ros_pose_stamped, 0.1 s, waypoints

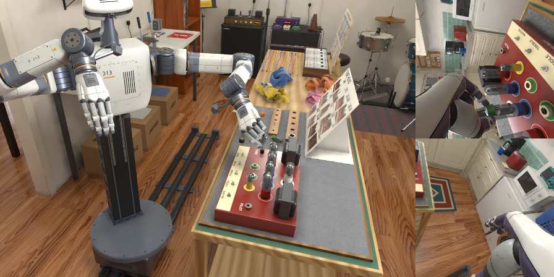R 524 -166 336, 0 0 -100, 100 0 0, 96, tips 15 -12 123, 21 106 124, 4 106 125, -13 107 122, -28 104 102. L 638 323 184, 46 47 -75, -76 65 -6, 7, tips 16 -31 124, 16 -62 125, 7 -45 63, -10 -43 56, -22 -42 51. Base. Camera 1398 -341 788, -74 44 -51, 50 86 2
right_pose: {position: {x: 0.5236, y: -0.1665, z: 0.3364}, orientation: {x: 0.707, y: 0.707, z: 0.000, w: 0.000}}
right_gripper: {position: 0.0960}
right_thumb: {thumb_x: 0.0149, thumb_y: -0.0120, thumb_z: 0.1231}
right_index: {index_x: 0.0211, index_y: 0.1056, index_z: 0.1242}
right_middle: {middle_x: 0.0040, middle_y: 0.1063, middle_z: 0.1253}
right_ring: {ring_x: -0.0125, ring_y: 0.1067, ring_z: 0.1216}
right_little: {little_x: -0.0281, little_y: 0.1044, little_z: 0.1022}
left_pose: {position: {x: 0.6380, y: 0.3228, z: 0.1841}, orientation: {x: -0.401, y: 0.845, z: 0.123, w: 0.332}}
left_gripper: {position: 0.0073}
left_thumb: {thumb_x: 0.0157, thumb_y: -0.0313, thumb_z: 0.1242}
left_index: {index_x: 0.0160, index_y: -0.0624, index_z: 0.1253}
left_middle: {middle_x: 0.0065, middle_y: -0.0447, middle_z: 0.0629}
left_ring: {ring_x: -0.0103, ring_y: -0.0429, ring_z: 0.0556}
left_little: {little_x: -0.0218, little_y: -0.0417, little_z: 0.0505}
base: {forward: 0.0000, left: 0.0000, turn_left: 0.000}

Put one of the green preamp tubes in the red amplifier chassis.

right_pose: {position: {x: 0.5237, y: -0.1664, z: 0.3364}, orientation: {x: 0.707, y: 0.707, z: 0.000, w: 0.000}}
left_pose: {position: {x: 0.6539, y: 0.2905, z: 0.1341}, orientation: {x: -0.350, y: 0.821, z: 0.168, w: 0.418}}
left_gripper: {position: 0.0000}
left_thumb: {thumb_x: 0.0170, thumb_y: -0.0423, thumb_z: 0.1211}
left_index: {index_x: 0.0172, index_y: -0.0527, index_z: 0.1226}
left_middle: {middle_x: 0.0065, middle_y: -0.0448, middle_z: 0.0630}
left_ring: {ring_x: -0.0105, ring_y: -0.0428, ring_z: 0.0556}
left_little: {little_x: -0.0209, little_y: -0.0403, little_z: 0.0517}
base: {forward: 0.0000, left: 0.0001, turn_left: 0.000}
